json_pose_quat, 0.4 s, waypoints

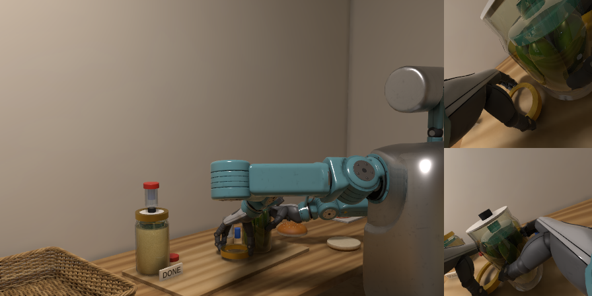R 479 317 89, -24 91 -34, 97 26 0, 87, tips 15 -5 125, 21 96 125, 4 97 125. L 420 415 40, 0 0 -100, -79 -61 0, 83, tips 15 0 124, 21 -98 125, 4 -98 125. Base. Camera -959 930 529, 94 -32 -13, -32 -95 -1
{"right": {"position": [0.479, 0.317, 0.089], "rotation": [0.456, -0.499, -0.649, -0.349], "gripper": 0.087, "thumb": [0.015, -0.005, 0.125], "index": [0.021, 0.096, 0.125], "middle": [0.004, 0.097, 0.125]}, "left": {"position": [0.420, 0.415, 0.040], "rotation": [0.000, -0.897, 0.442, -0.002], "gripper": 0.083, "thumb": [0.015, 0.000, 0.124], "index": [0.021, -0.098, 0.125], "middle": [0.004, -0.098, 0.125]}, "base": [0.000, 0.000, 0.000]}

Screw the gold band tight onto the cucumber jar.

{"right": {"gripper": 0.072, "thumb": [0.016, 0.032, 0.124], "index": [0.020, 0.072, 0.126], "middle": [0.004, 0.084, 0.125]}, "left": {"position": [0.400, 0.438, 0.116], "rotation": [-0.003, -0.923, 0.386, -0.001], "gripper": 0.068, "thumb": [0.017, -0.036, 0.121], "index": [0.020, -0.073, 0.126], "middle": [0.005, -0.084, 0.125]}}
